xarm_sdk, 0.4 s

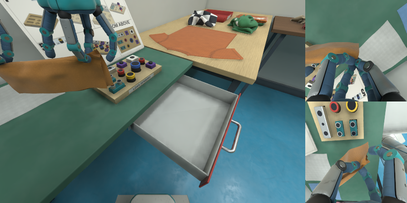R 399 133 930, 0 7 -100, -100 -5 0, 0, tips 0 1 119, 40 0 123, 0 14 120, -75 0 122. L 375 299 931, 1 3 -100, -77 64 2, 0, tips 0 2 124, 11 0 115, 0 -5 123, -7 0 123. Base. Head 0 46. Camera 158 0 1038, 69 0 -72, 0 -100 0
right.set_servo_cartesian([398.8, 133.3, 929.6, -179.8, 4.2, -86.9])
right.set_gripper_position(0)
right.move_thumb(0.0, 1.1, 119.3)
right.move_index(39.8, 0.0, 123.0)
right.move_middle(0.0, 13.5, 119.6)
right.move_ring(-75.0, 0.0, 121.9)
left.set_servo_cartesian([375.2, 299.1, 930.7, 179.1, 1.6, -129.8])
left.set_gripper_position(0)
left.move_thumb(0.0, 1.8, 124.4)
left.move_index(10.9, 0.0, 115.4)
left.move_middle(0.0, -5.2, 123.4)
left.move_ring(-6.9, 0.0, 122.8)
base.move(0.0, 0.0, 0.0)
head.move(0.0, 45.9)

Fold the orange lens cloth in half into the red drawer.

right.set_servo_cartesian([398.3, 132.3, 929.6, -179.7, 4.2, -86.9])
right.move_thumb(0.0, 17.0, 106.4)
right.move_index(40.6, 0.0, 123.1)
right.move_middle(0.0, -11.3, 102.6)
right.move_ring(-75.1, 0.0, 121.8)
left.set_servo_cartesian([375.4, 298.2, 931.2, 179.1, 1.7, -129.8])
left.move_thumb(0.0, -25.4, 102.9)
left.move_index(-0.1, 0.0, 108.6)
left.move_middle(0.0, 27.8, 93.3)
left.move_ring(25.6, 0.0, 94.5)
base.move(-0.8, 0.1, -0.1)
head.move(-0.1, 45.9)
